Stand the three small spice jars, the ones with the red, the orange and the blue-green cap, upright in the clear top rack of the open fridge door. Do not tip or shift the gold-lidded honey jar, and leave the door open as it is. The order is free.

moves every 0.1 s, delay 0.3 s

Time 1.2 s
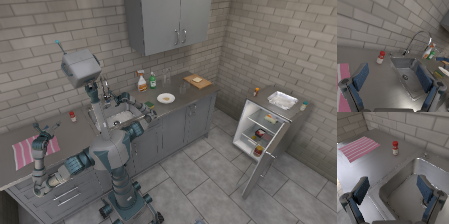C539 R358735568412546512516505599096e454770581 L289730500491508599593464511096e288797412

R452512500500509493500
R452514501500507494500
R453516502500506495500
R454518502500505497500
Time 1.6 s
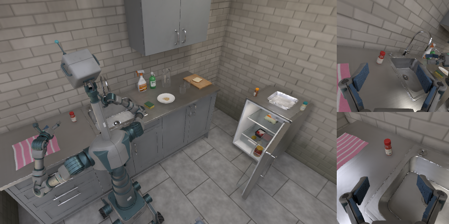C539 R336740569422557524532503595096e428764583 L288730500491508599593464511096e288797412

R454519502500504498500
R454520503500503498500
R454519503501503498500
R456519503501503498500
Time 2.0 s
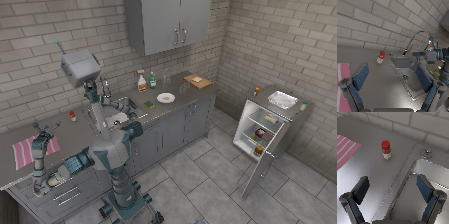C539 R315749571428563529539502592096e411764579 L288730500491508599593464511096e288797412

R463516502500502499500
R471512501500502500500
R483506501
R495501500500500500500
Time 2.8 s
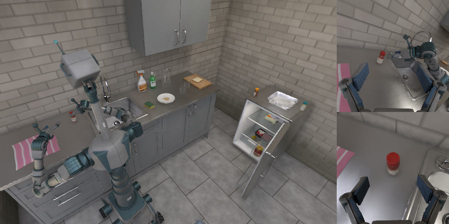C539 R290760573432566533544500590096e394764571 L288730500491508599593464511096e288797412

R500500501
R494506504
R486513508
R479519511
R476521512
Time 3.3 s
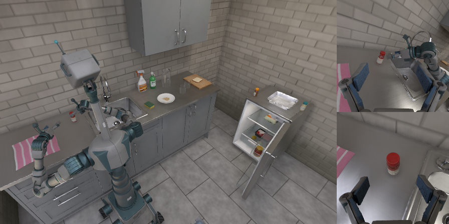C539 R290760573432566533544500590096e394764571 L288730500491508599593464511096e288797412

R479519512
R483515509501500501500
R487512508
R490509506
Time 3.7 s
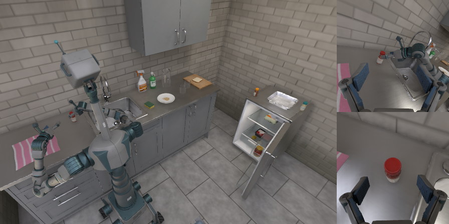C539 R280769578433566533544500590096e389765567 L288730500491508599593464511096e288797412

hold
R500499500
R502498500
hold
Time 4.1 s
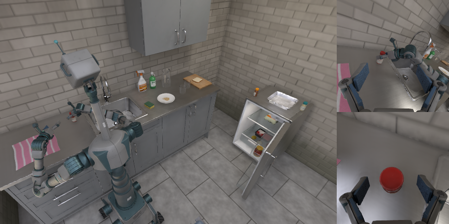C539 R274775582432566533544500590096e386766564 L288730500491508599593464511096e288796412

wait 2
R502497499
R503497499
R503497500
hold
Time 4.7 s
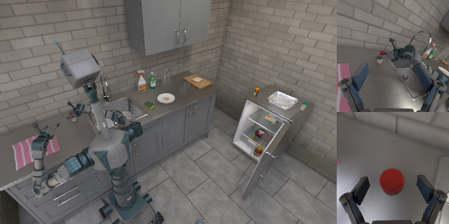C539 R274775582432566533544500590096e386766565 L288730500491508599593464511096e288796412

hold
R501498500500500500460
R501498500500500500460
R502498499500500500460
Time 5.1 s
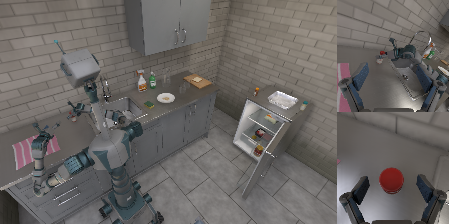C539 R274775582432566533544500590096e387766565 L288730500491508599593464511096e288797412

R502498499500500500460
R502499500500500500460
R502499500500500500460
R501499500500500500490
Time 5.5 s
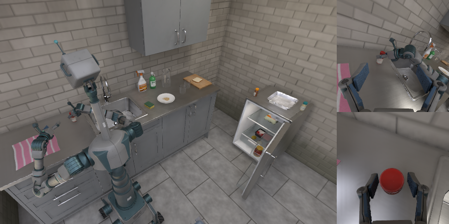C539 R274774581432566533544500590042e386766565 L288730500491508599593464511096e288797412

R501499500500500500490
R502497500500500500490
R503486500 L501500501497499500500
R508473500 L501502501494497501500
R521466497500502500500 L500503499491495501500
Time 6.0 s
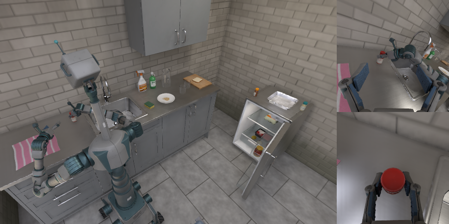C539 R274774581432566533544500590042e386766565 L288730500491508599593464511096e288797412

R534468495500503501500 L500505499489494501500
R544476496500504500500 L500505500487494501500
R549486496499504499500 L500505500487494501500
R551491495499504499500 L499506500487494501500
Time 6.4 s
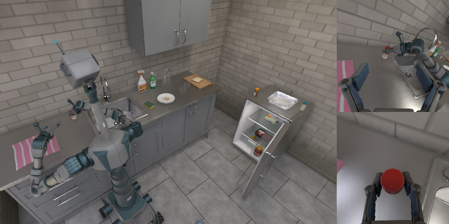C539 R280764581433565535546500589043e390762569 L287732500486518597592467520096e283790411

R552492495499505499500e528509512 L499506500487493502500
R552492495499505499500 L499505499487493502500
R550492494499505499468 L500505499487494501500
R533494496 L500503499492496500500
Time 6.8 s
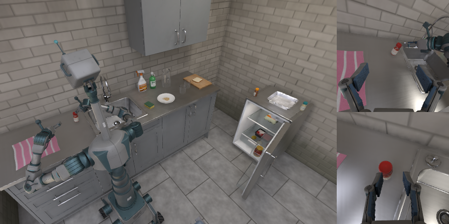C539 R301758578435565539551500586038e404765576 L286735500476536590590473534096e277779412

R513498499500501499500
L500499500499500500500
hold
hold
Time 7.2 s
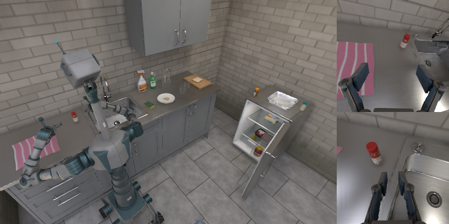C539 R318755576436565542555500583007e412766579 L286737500469548582587480545096e275773414

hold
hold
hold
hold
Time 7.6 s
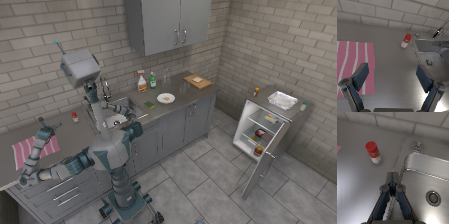C539 R318755576437566542555500583000e411766579 L285737500469548582587480545096e275773415

R489501498500499500540
R475504495500497500540
R467506493500497500540
R465507493500497501540
R465509495501496501540
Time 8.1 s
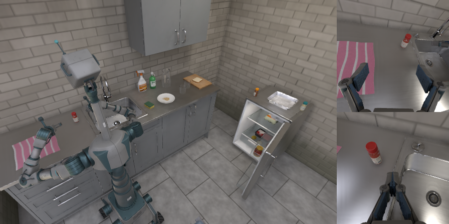C539 R314756576437566541554500584001e408766577 L286737500469548582587481545096e275773415

R466511498501497501540
R469514502500498501531
R471518506500498501500
R475520510
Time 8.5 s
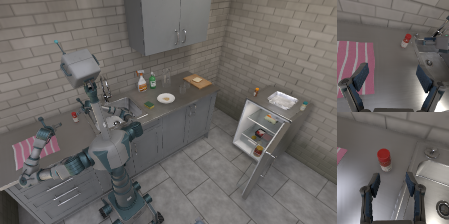C539 R298761574435566538550500587069e398766572 L285737500469548582587480545096e275773415

R478521511
R482518510
R487514508
R494506504
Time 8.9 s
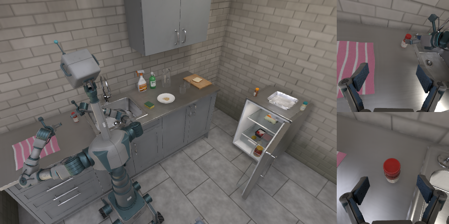C539 R285769577434566537549500587096e392767568 L285737500469548582587480545096e275773415

R499500502
hold
hold
R502499500500500500460
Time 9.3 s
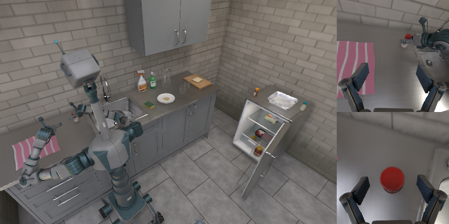C539 R280775580434566537549500587096e390768567 L285737500469548582587480545096e275773415

R502499500500500500460
R502499500500500500460
R502498500500500500460
R502498500500500500460
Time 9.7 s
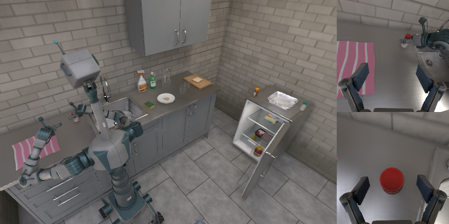C539 R280775580434566537549500587086e390768567 L285737500469548582587480544096e275773415

R501498500500500500460
R502496499500500500490
R504484499500500500490
R509471499500501501490
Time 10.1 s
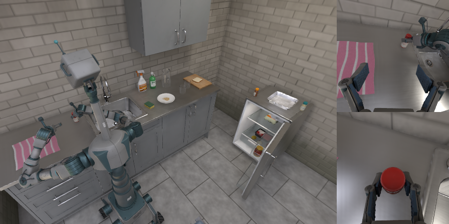C539 R280775580434566537549500587042e390768567 L285737500469548582587480544096e275773415

R523466497500502501500
R538468496500502500500
R548476496500503500500
R553485495500504500500
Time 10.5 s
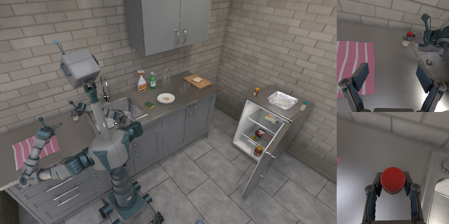C539 R282767580434566537549500587042e392764569 L285737500469548582587480544096e275773415

R554489495500504499500
R555490495499504499500
R555490494499504499500
R555490494500504499500e536493514
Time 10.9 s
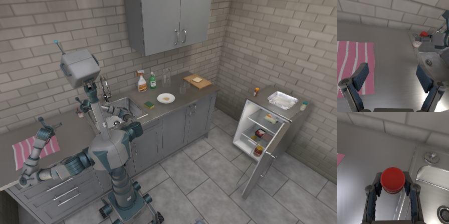C539 R303758577436565541554500584042e405765576 L286737500469548582587480544096e275773415

R554491495499505499500e538487514
R554490495499505499500e541482513
R554490495500504499500e545477511
R553491495499503499500e547478508
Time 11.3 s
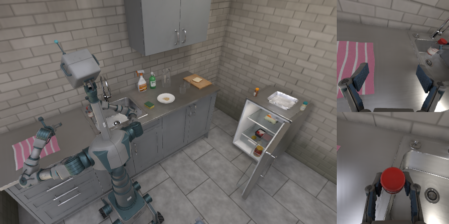C539 R327754575438565545558500581042e421763582 L285737500469548582587480544096e275773415

R544492495499503499500e536486504
R532493497499503499500
R517496498
hold
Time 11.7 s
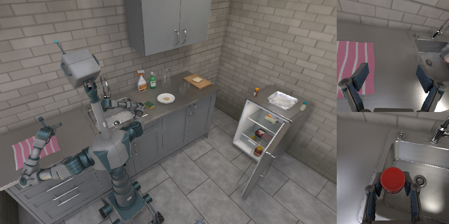C539 R350751573441565548563500578042e440754586 L286737500469548582587480544096e275773415

R500499499500500500500
hold
hold
L501498499e497489486
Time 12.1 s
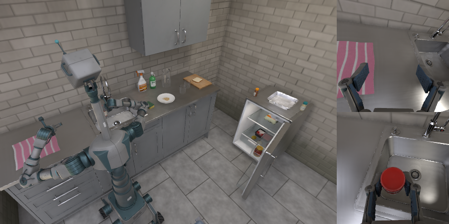C539 R356750572443566549565500576042e443754586 L286737500469548582587480544096e275773415

Le495477472
Le497473468
Le499472470
Le500473472
